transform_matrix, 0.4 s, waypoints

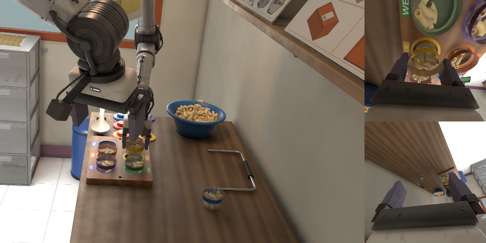R 255 -506 472, 2 31 -95, -100 7 0, 94. L 92 188 81, 0 0 -100, -93 -36 0, 68. Base. Camera 503 -1142 775, -17 91 -39, 96 24 13
right matrix: -0.068 -0.997 0.019 0.255 -0.948 0.071 0.309 -0.506 -0.310 0.003 -0.951 0.472; gripper: 0.094
left matrix: 0.358 -0.934 0.000 0.092 -0.934 -0.358 -0.002 0.188 0.002 0.001 -1.000 0.081; gripper: 0.068
base: 0.000 0.000 0.000

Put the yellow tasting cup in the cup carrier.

right matrix: -0.068 -0.997 0.019 0.255 -0.948 0.071 0.309 -0.507 -0.310 0.003 -0.951 0.472
left matrix: 0.358 -0.934 0.000 0.091 -0.934 -0.358 -0.001 0.189 0.001 0.001 -1.000 0.068; gripper: 0.066
